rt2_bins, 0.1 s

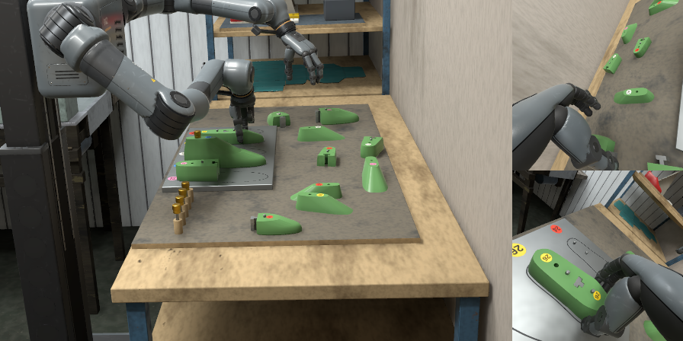R 420 160 50, 2 1 -100, -3 100 1, 53, tips 16 11 124, 27 83 125, 6 80 125, -13 42 57. L 597 342 166, 6 7 -100, -79 62 0, 80, tips 17 2 124, 28 -95 125, 6 -94 125, -13 -40 67. Base. Camera 610 -1866 634, -7 94 -32, 100 6 -4

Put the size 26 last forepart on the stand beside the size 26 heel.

0 129 124 140 128 128 125 85 128 127 128 128 128 128 128 130 128 128 128 130 140 135 119 133 122 102 41 128 128 128 128 128 128 128 128 128 128 128 128 128 128 128
